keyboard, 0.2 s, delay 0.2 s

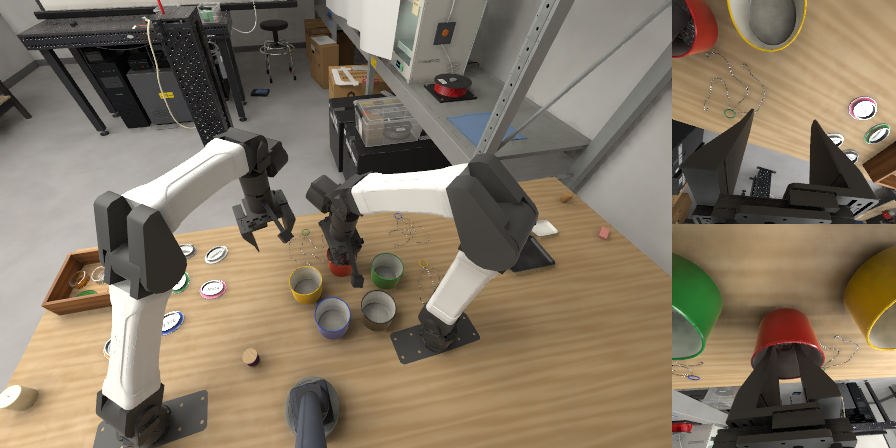R 20 601 400, -9 96 25, -93 1 -37, 23. L -154 533 406, -1 100 1, -90 -1 -44, 75. Camera 643, 0 75 66, 100 0 0

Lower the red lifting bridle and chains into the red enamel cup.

R> x10
